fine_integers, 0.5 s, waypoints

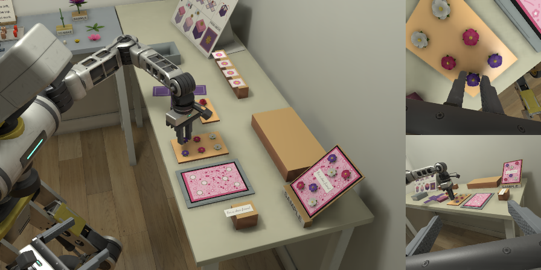R 334 -200 180, 48 87 -7, 87 -49 -2, 110. L 416 322 41, 0 0 -100, -52 -85 0, 24. Base. Camera 692 -668 929, -16 74 -65, 98 21 0
33350,-20018,17974,-16411,-9400,-15093,11000,41611,32192,4129,-30236,8525,57,2416,0,0,0

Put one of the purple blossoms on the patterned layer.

33356,-20029,17933,-16412,-9398,-15087,11000,53153,26495,4694,-30231,8521,47,2256,-4,5,-1
